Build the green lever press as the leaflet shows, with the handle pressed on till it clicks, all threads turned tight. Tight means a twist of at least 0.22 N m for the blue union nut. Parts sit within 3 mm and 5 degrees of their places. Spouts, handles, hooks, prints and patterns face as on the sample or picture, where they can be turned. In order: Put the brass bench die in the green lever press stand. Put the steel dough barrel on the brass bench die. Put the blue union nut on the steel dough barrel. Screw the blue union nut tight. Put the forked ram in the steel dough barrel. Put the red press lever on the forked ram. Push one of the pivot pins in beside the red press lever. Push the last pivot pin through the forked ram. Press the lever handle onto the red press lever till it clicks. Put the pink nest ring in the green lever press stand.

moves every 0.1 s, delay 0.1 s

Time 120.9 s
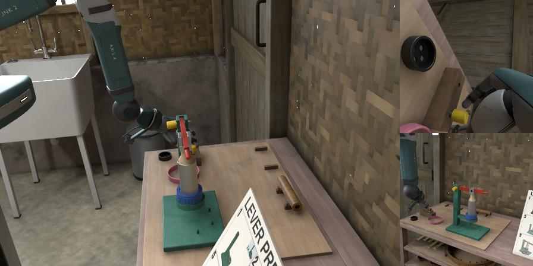C525 R480633507565571471541500591017t515524624i515570625m507544574e421507488

Rt500504500i500496500
Rt500504500i500496500
Ri500495500
Rt500504500i500495500
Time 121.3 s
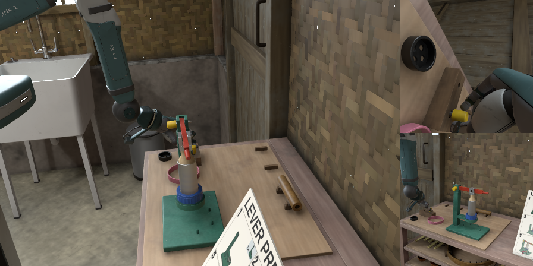C525 R480633507565571471541500591009t515530624i515564625m507544574e421507488

Rt500504500i500495500
Rt500504500i501495500
Rt500501499i500498499
Rt500505498i501494498m500500498
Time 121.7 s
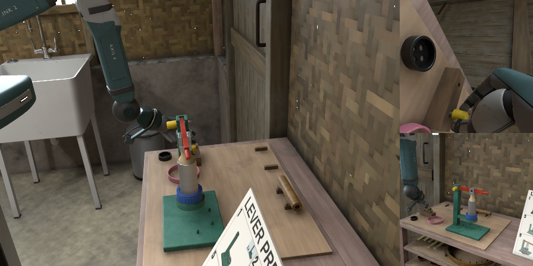C525 R480633507565571471541500591006t515532625i516561626m507544574e421507488

Rt501509497i501491497m500500497
Rt501510497
Ri502491497m500500497
Rm500500497
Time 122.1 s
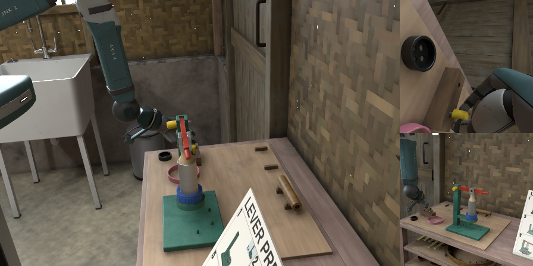C525 R480633507565571471541500591004t515532624i516560625m507544571e421507488

Rm500500497
Ri501491497m500500497
R500496500
R500489500m500500497
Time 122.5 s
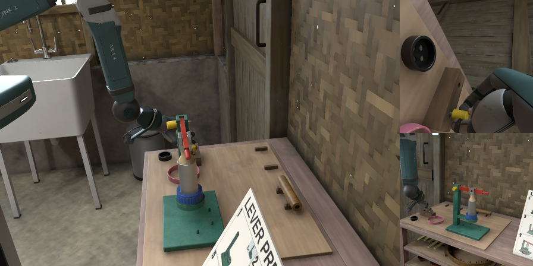C525 R480633507565571471541500591004t515532624i516560625m507544568e421507488

R500482500
R500477500m500500497
R499478498501502501500
R499481495503504502500m500501497
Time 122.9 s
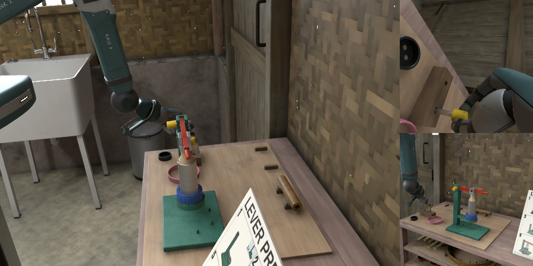C525 R480624507564571472541499591005t515532624i516560625m507544565e417498486

R498483490506507503500
R497483487509510504500
R495483484510512506500
R495483482511513506500
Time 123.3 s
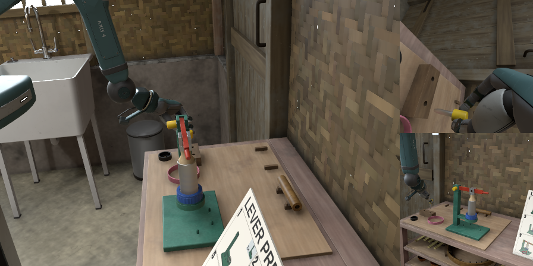C525 R478617502555579473553492584005t515532624i516560625m507545563e413491482

R495482482512514506500
R495482482512514506500
R495482482511514505500
R495483481511514505500
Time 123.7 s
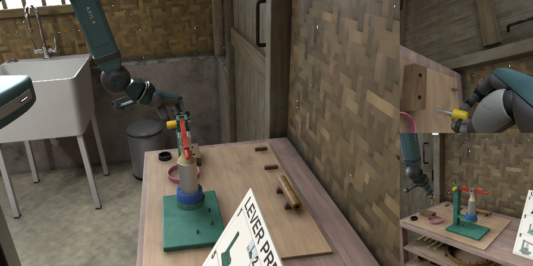C525 R475610495542588477570484569005t515532624i516560625m507545563e408483476

R495483481511514505500
R495483481511514505500
R495483481511514504500
R495484481511514504500
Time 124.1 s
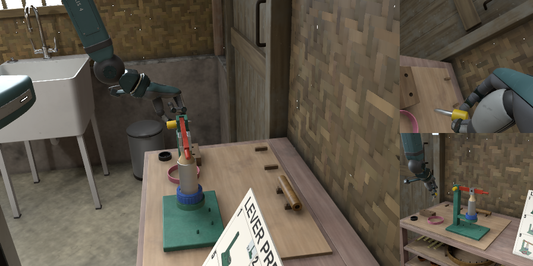C525 R472602487532594485584479550005t515532624i516560625m507545563e402476470

R494485481512515504500
R494485481512515504500
R493485480511515504500
R493486480511514504500
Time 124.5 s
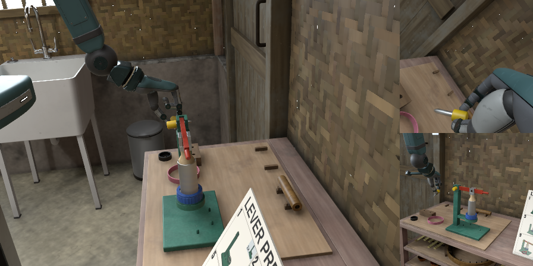C525 R469596480523597496594478526005t515532624i516560625m507545563e396470465

R493486481511515503500
R493486481511515503500
R493487480511515503500
R493488480510515502500
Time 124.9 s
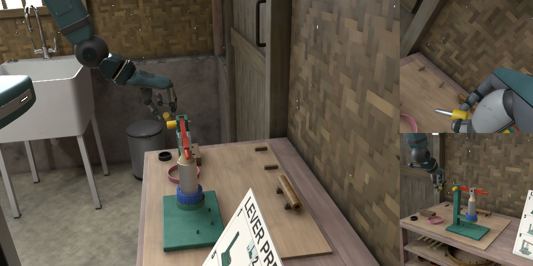C525 R466590472519598508598481500005t515532624i516560625m507545563e389466461

R492488480510515502500
R492488480510515502500
R491488480511515502500
R491489480511516502500
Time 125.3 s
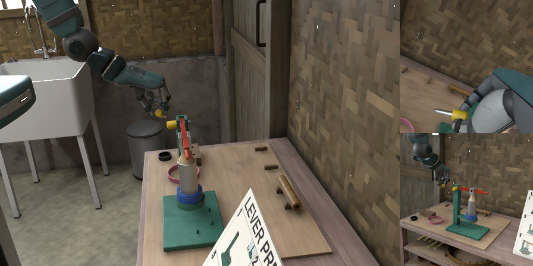C525 R463585464519596520596486475005t515532624i516560625m507545563e382462457

R492490480510516502500
R492491481510515501500
R493492481510515501500
R493494481510516501500t502510497
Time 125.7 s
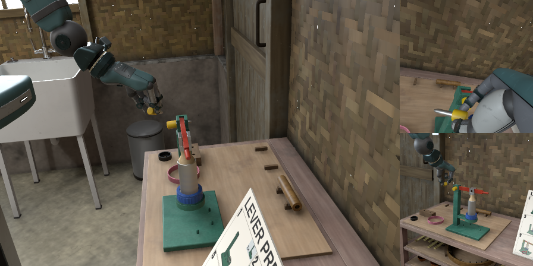C525 R460581457523593530587494452005t515532624i516560625m507545563e375460455

R493495481510516500500
R494496481510516500500
R495498482510516500500
R495499482510516500500
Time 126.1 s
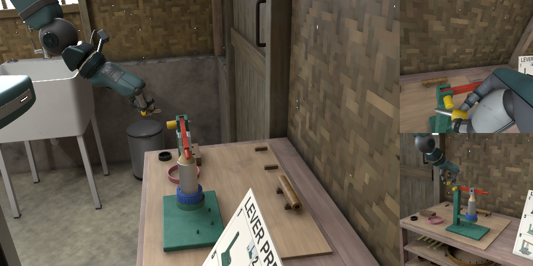C525 R458579449531587538573504432005t516533624i516560625m507545563e372459454

R495501482510516500500
R496502483510515500500
R497504483510515500500
R498505484510516499500
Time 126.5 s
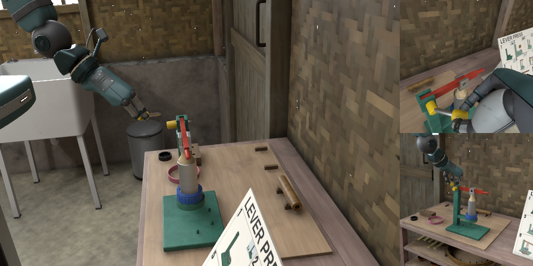C525 R456579443540581543556516418005t516533624i516560625m507545563e372459452

R498507484510516499500
R499509484510516499500
R500510484510516499500
R500510484510516499500
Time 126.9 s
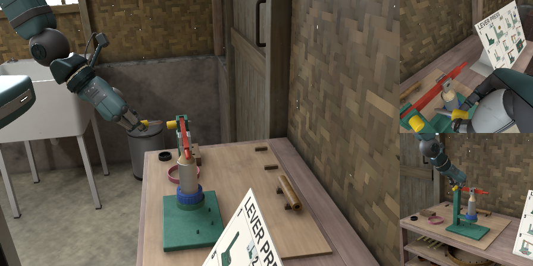C525 R457583436552573545535529411005t516533624i516560625m507545563e377460449

R500511484510516499500
R500510485510516498500
R501509486509514498500
R502508489508512499500
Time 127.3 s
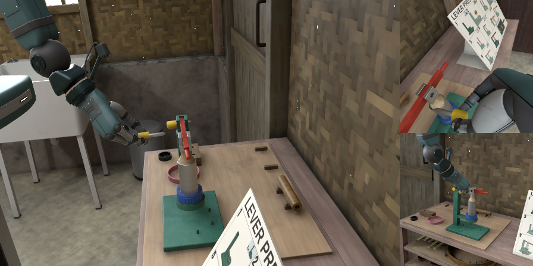C525 R458587430563565542516543411005t516533624i516560625m507545563e382463446

R505506492506508500500
R510504495504505500500
R510501498
R505500499
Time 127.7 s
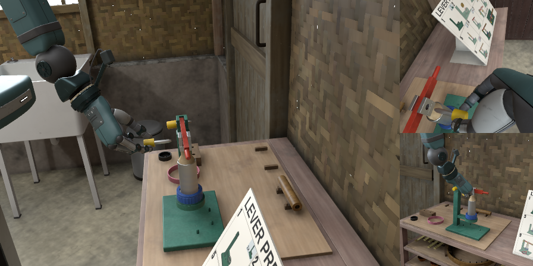C525 R461589428567562541508549413005t516533624i516560625m507545563e385465445

hold
hold
hold
R504500501501500501500
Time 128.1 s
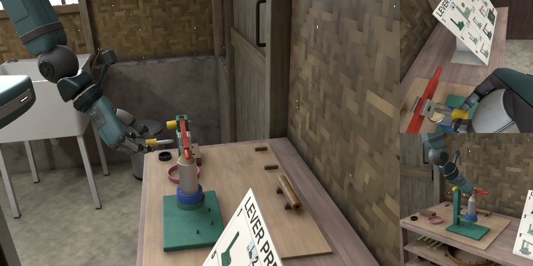C525 R462589428567562541508549413005t516533624i516560625m507545563e385465445

R507500501501500502500
R507500501501500502500
R507500501
R507500501501500500500
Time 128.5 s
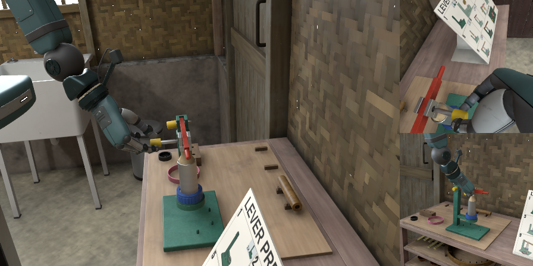C525 R465589428566563542507550414005t516533624i516560625m507545563e386465445

R507500500
R507500500
R506500500t500509498
hold
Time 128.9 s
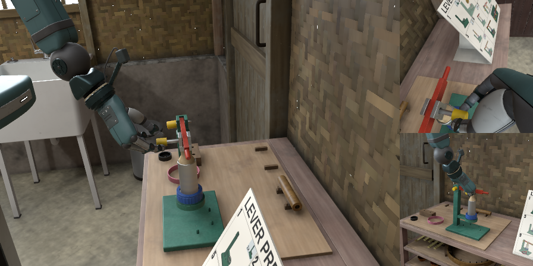C525 R467589429566562543507551414005t516533624i516560625m507545563e388466445

hold
hold
R503499500
R505499501501500500500
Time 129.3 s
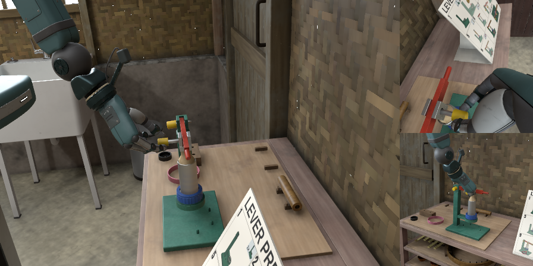C525 R468589429566562543507551414005t515532624i516560625m507545563e388466445

R507500501
R507500500501500501500
R507500500
R507499501
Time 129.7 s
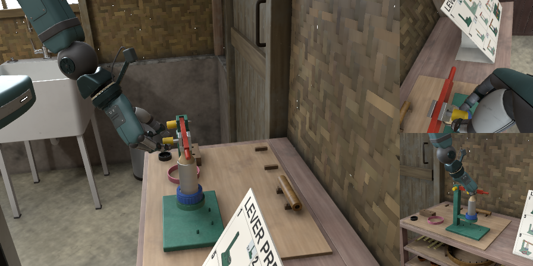C525 R471589429565562543507552415005t515532624i516560625m507545563e390467445

R507500501
R506500501
hold
R501500500500500501500
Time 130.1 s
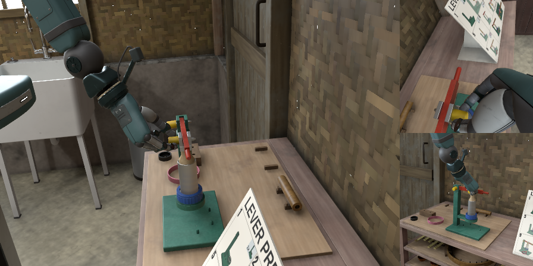C525 R473588429565562544507552415005t515532624i516560625m507545563e391467445

hold
R500500500500500500500
Rt501507498i501493498
Rt500502499i500498499
Rt500499500i500501500
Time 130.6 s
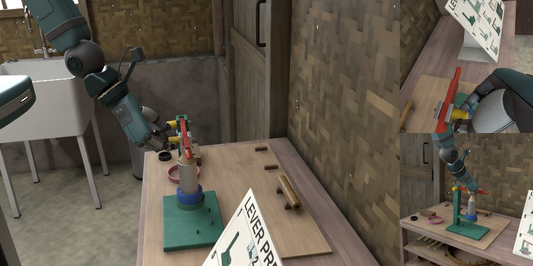C525 R473589429565562544507553415006t515532624i516561625m507545563e391467445

Rt500497500i500503500
Rt500495500i500505500
Rt500491500i500509500m500499505
Rt500493500i500507500m500499506
Rt500496500m499500506
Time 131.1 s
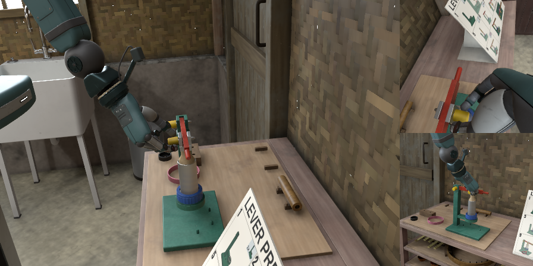C525 R473588429565562544507553415016t515525624i516568625m507544565e391467445

Rm499500506
Rm500500505
Rm500499504
Ri499500500m500500502
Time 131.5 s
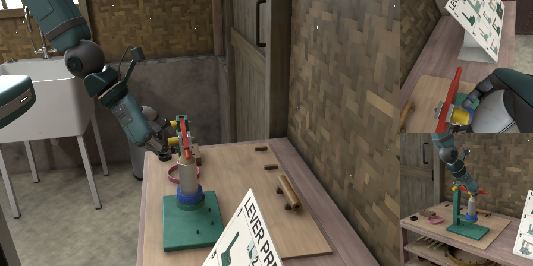C525 R473589429565562544507553415019t515523624i516571625m506544572e391467445

hold
R499499500m500500501
R493497499500501500500
R486495499
R483494499500502500500
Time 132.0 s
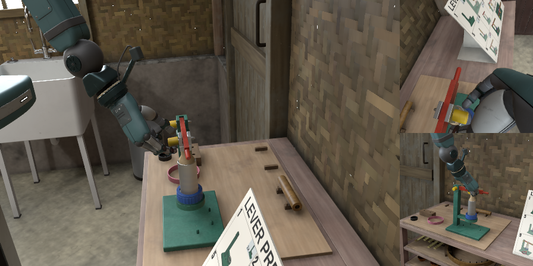C525 R471588429565562543506553415019t515523624i515571625m506543574e388466445

R484495499
R490497499
hold
hold
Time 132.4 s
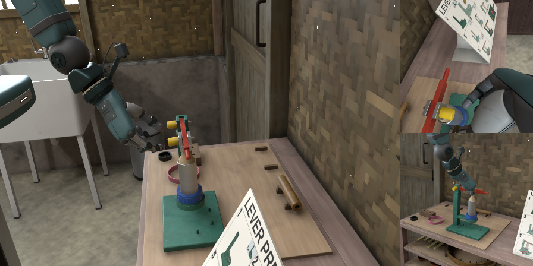C525 R466586429566562542505553415019t515523624i515571625m506543574e385464446

hold
R499500500 B501500500
R496500501 B503500500
R493500502 B507500500
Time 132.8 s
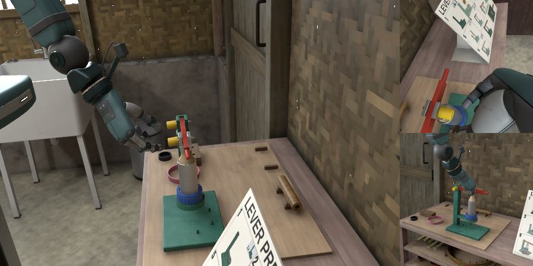C525 R466586429566562542505553415019t515523624i515571625m506543574e385464446

R491500502 B510500500
R489500502 B512500500
R488500502 B513500500
R488500502500500500500 B513500500
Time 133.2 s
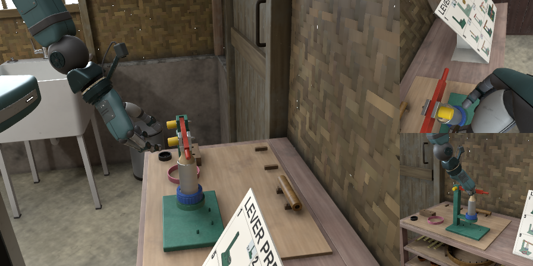C525 R466586429566563542504552415019t515523624i515571625m506543574e387463446

R489500502 B512500500
R490500502 B510500500
R493500502500500500500 B507500500
R497500501
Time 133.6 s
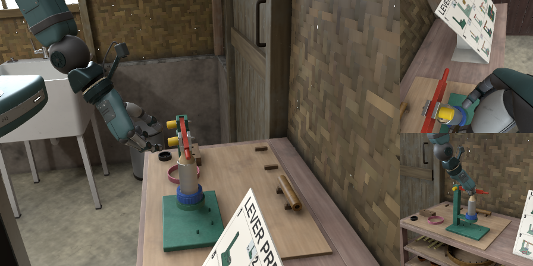C525 R466586429566563542504552415019t515523624i515571625m506543574e389462445

hold
hold
hold
hold
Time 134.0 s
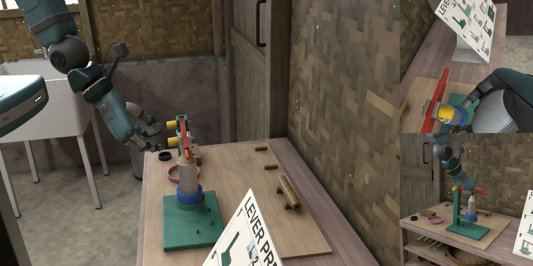C525 R466586429566563542504552415019t515523624i515571625m506543574e389462445

hold
Rt500495501i501507501m499501506
Rt500483502i500518502m499505525
Rt500475501i503527500m498529545
Rt501474499i506526498m498552542
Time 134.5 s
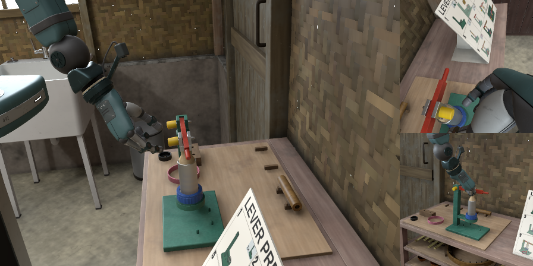C525 R466586429566563542504552415036t515513626i515584627m507545591e389462445

Rt500480497i508516498m500550524
Ri506508498m503537506
Rm503518500
hold
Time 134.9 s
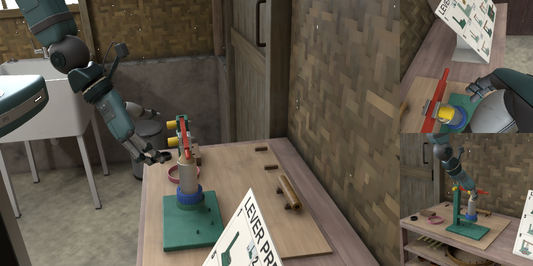C525 R466586429566563542504552415096t515489623i523605625m505601625e389462445

R500499499t500508501i500489501m501489500
R502496498498497501500t500511501i500484501
R505492496495494501500t500515501i500486501m500488500
R509487494493491502500t500512500i500489500m500488500
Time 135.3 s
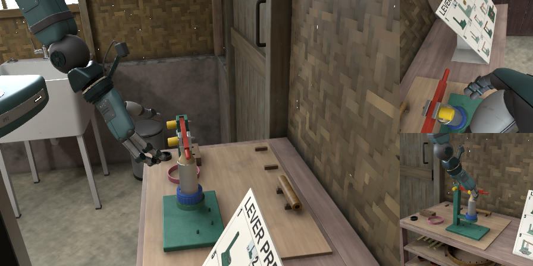C525 R467585428564564542506550414081t515497624i524592625m507594625e388461446

R512484492491488503500t500512500i500488500m500488500
R513482491490486504500t500512500i500489500m500488500
R514482491489486504500t500512500i500495500m500493500
R515484492489485503500t500503500m500498500
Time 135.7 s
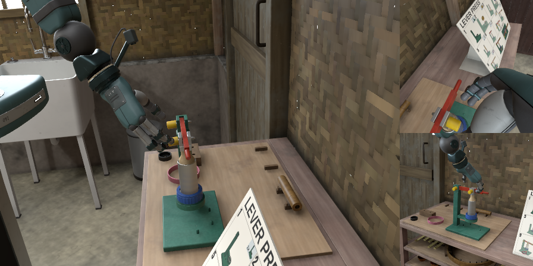C525 R471578425553573543521538410052t515512625i524579626m507580625e385460446

R517487493489485503500t500499500i500499500m500499500
R520491496490485503500t500499500
R523495498490485503500t500505500i500497500m500497500
R526499500491484503500t500501500i500499500m500499500
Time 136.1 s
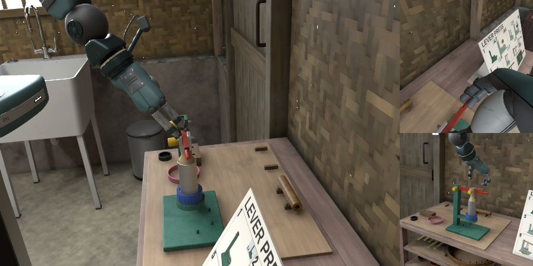C525 R478574423541581542537527411049t515514625i524578626m507579625e386461446

R528503502491484503500t500504500i500497500m500498500
R530506504491484503500t500501500i500499500
R532509506491484502500t500505499i500497499m500497499
R534512507491484502500t500501500i500499500m500499500
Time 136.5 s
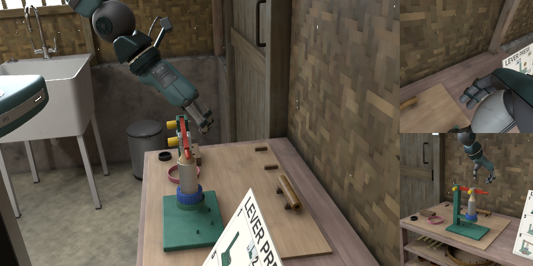C525 R491576424526589538560516421043t515518625i523576626m506576625e398466444

R536515509491484502500
R538518510492484502500i500501500
R539519511492484501500
R538521512491484501500
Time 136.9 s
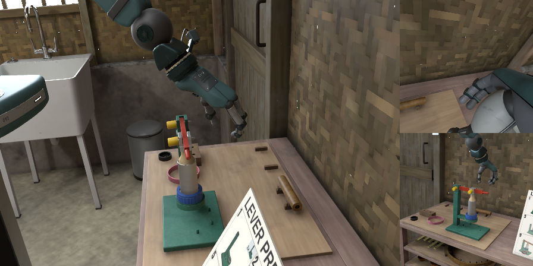C525 R506583428514594530577509437041t515519625i523575625m506576625e412475443

R537522513491484501500
R535523513491484501500
R534525514491484501500
R532527515491484500500
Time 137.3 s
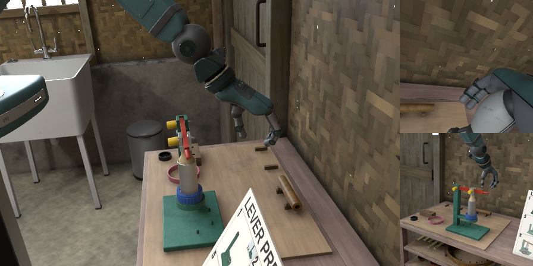C525 R522593433505598520590504457042t515519625i523575625m506576625e425488444

R529528516491484500500
R525530517491484500500
R522532518491484500500
R519535519491484500500
